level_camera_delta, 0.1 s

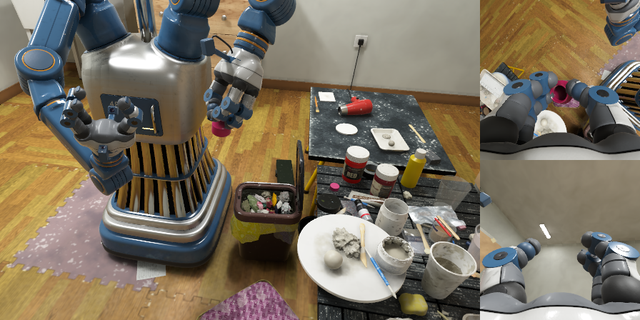R -237 261 513, 22 -94 -28, -97 -17 -17, 52, tips 0 -38 116, 15 37 117, -15 36 117. L -32 284 538, -41 80 -43, -58 13 80, 13, tips 0 19 116, 15 -12 115, -15 -20 118. Camera 777, 1 59 81, 100 -1 0

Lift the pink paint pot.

R481487501498482486501t500499500i500500501m500499500 L452463490503516503487t499496498i500500500m503507497
